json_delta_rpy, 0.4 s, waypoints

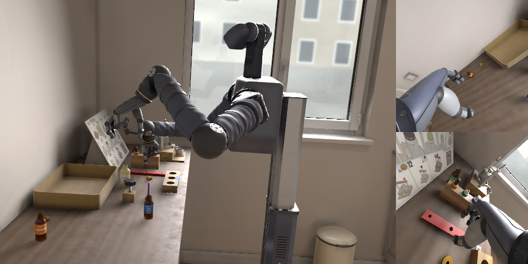R 512 -401 75, 0 0 -100, -1 -100 0, 31, tips 15 15 125, 16 80 126, 6 43 78, -10 40 66, -22 39 59. L 469 291 375, 0 0 -100, -100 0 0, 73, tips 15 -3 125, 24 -91 126, 7 -91 125, -10 -40 66, -22 -39 60. Base. Camera 196 1540 682, 3 -97 -22, -100 -4 6

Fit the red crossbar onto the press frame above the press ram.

{"right": {"position": {"x": -0.2, "y": -0.2, "z": -0.7}, "grip": 1.00, "thumb": {"thumb_x": 0.0, "thumb_y": -27.8, "thumb_z": -1.2}, "index": {"index_x": 7.2, "index_y": 26.2, "index_z": -1.3}, "middle": {"middle_x": 0.8, "middle_y": 55.6, "middle_z": 48.4}, "ring": {"ring_x": -0.1, "ring_y": 0.0, "ring_z": -0.5}, "little": {"little_x": 0.2, "little_y": 0.0, "little_z": 0.0}}, "left": {"position": {"x": -0.1, "y": 0.7, "z": 0.0}, "rotation": {"roll": 0.1, "pitch": -0.4, "yaw": -0.3}, "grip": 0.77, "thumb": {"thumb_x": 0.1, "thumb_y": 0.6, "thumb_z": 0.0}, "index": {"index_x": 0.0, "index_y": -0.2, "index_z": 0.0}, "middle": {"middle_x": 0.0, "middle_y": -0.2, "middle_z": 0.0}, "ring": {"ring_x": -0.1, "ring_y": 0.0, "ring_z": -0.3}, "little": {"little_x": 0.2, "little_y": 0.0, "little_z": -0.1}}}
